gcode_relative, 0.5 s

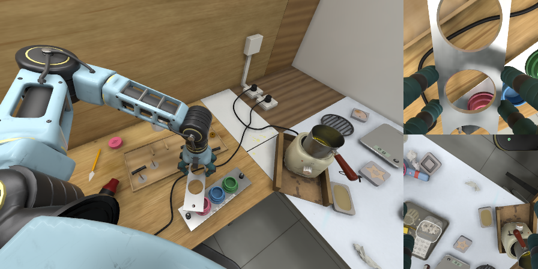R 271 -411 470, 0 0 -100, 0 100 0, 112, tips 19 -66 131, 19 66 131, -19 66 131, -19 -66 131. L 350 159 114, 0 1 -100, 35 -94 -1, 52, tips 19 33 131, 19 -35 131, -19 -35 131, -19 34 131. Base. Head 26 51. Camera 120 32 626, 56 27 -78, 44 -90 0

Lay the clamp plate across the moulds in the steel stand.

T1 G91 G1 X-0.1 Y-0.3 Z-0.1
T2 G91 G1 X-14.1 Y-57.7 Z-24.9 A-0.2 B0.1 C-32.5 S37.5
